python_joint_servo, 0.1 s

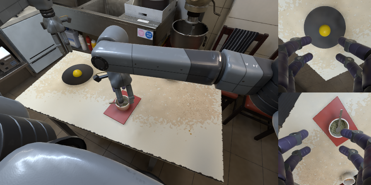R joints 90 -7 -92 97 90 -87 54, 413 275 186, 0 0 -100, 64 77 0, 70, tips 22 -44 175, 22 44 175, -22 44 174, -22 -45 174. L joints 110 81 -112 53 -86 90 -149, 540 751 220, 0 0 -100, -50 -87 0, 56, tips 22 38 176, 22 -38 176, -22 -38 176, -22 38 176. Torso joints 639. Camera 117 35 674, 55 28 -78, 46 -89 0
right.servo_j([1.577, -0.120, -1.614, 1.691, 1.571, -1.527, 0.936])
right.gripper.move(0.070)
right.move_thumb(0.022, -0.044, 0.175)
right.move_index(0.022, 0.044, 0.175)
right.move_middle(-0.022, 0.044, 0.174)
right.move_ring(-0.022, -0.045, 0.174)
left.servo_j([1.917, 1.414, -1.962, 0.918, -1.502, 1.566, -2.599])
left.gripper.move(0.056)
left.move_thumb(0.022, 0.038, 0.176)
left.move_index(0.022, -0.038, 0.176)
left.move_middle(-0.022, -0.038, 0.176)
left.move_ring(-0.022, 0.038, 0.176)
torso.move(0.639)

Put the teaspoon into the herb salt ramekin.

finish()
